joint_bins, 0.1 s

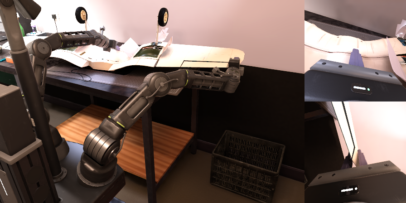R joints 1 50 -55 58 -54 -55 -21, 819 -454 748, 98 19 1, -2 1 100, 20. L joints -1 26 2 76 -51 24 34, 785 287 734, 86 11 -50, 12 -99 0, 0. Torso joints 315. Camera -498 -796 1249, 73 48 -48, 53 -85 -5

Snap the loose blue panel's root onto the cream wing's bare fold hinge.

128 128 128 128 128 128 128 136 128 128 128 128 128 128 128 0 128
